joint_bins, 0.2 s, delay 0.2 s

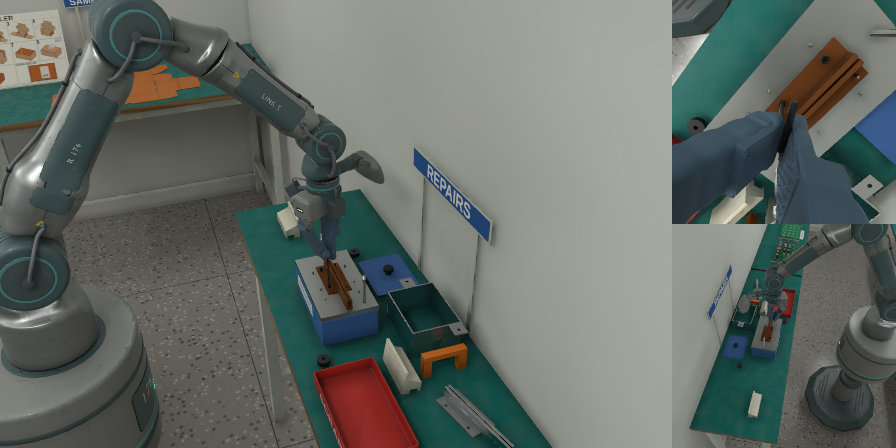R joints -18 29 107 -1 44 73, 531 158 167, 1 -1 -100, 82 58 0, 3. Torso joints 195. Base. Camera 438 -901 898, 9 84 -53, 99 -13 -3

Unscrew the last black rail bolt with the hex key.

129 127 129 129 127 41 0 128 128 128 128
